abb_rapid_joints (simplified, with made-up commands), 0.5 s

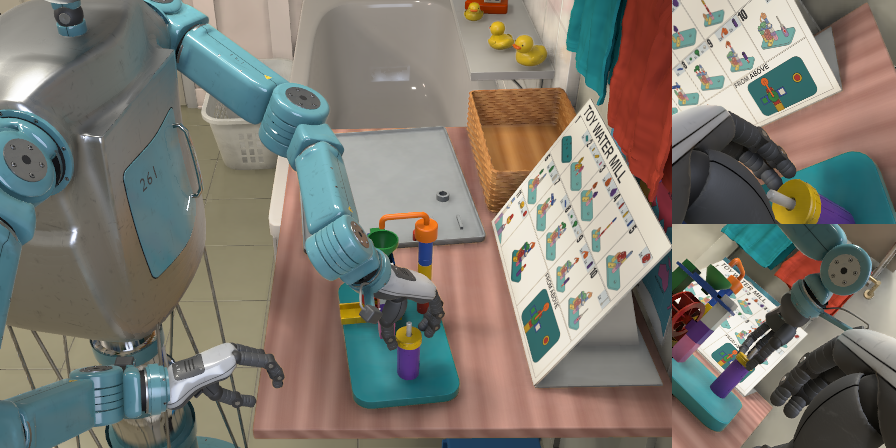R joints 40 74 -110 130 -80 -57 124, 310 -205 98, 60 30 -74, 66 34 67, 36, tips 15 21 125, 21 72 125, 5 73 126. L joints 71 -17 -89 53 33 -96 109, 507 -74 101, 0 0 -100, -79 -62 0, 45, tips 15 -17 124, 21 -76 125, 4 -77 126. Torso joints 398. Base. Camera 578 -925 930, -16 79 -59, 98 18 -4
T_ROB_R: MoveAbsJ [39.8,74.1,-110.4,130.3,-80.0,-57.0,124.3], v10, fine, tool0;
T_ROB_R: g_MoveTo 36.3;
T_ROB_R: Set_thumb [15.5,21.0,124.8];
T_ROB_R: Set_index [21.2,72.0,125.1];
T_ROB_R: Set_middle [4.6,72.6,125.6];
T_ROB_L: MoveAbsJ [71.0,-16.9,-88.8,53.2,33.0,-96.0,109.4], v10, fine, tool0;
T_ROB_L: g_MoveTo 44.7;
T_ROB_L: Set_thumb [15.3,-16.7,124.4];
T_ROB_L: Set_index [21.5,-76.3,125.3];
T_ROB_L: Set_middle [4.0,-76.5,125.7];
Set_torso [397.9];
Set_base [0.0,0.0,0.0];

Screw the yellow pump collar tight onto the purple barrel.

T_ROB_R: g_MoveTo 36.2;
T_ROB_R: Set_thumb [15.3,21.0,124.8];
T_ROB_R: Set_index [21.1,72.8,125.1];
T_ROB_R: Set_middle [4.4,72.5,125.1];
T_ROB_L: MoveAbsJ [70.9,-16.1,-89.1,54.4,32.9,-95.5,108.7], v10, fine, tool0;
T_ROB_L: g_MoveTo 29.6;
T_ROB_L: Set_thumb [15.4,-20.3,124.5];
T_ROB_L: Set_index [21.4,-67.1,125.2];
T_ROB_L: Set_middle [4.0,-65.5,125.8];
Set_base [0.1,-0.1,0.0];
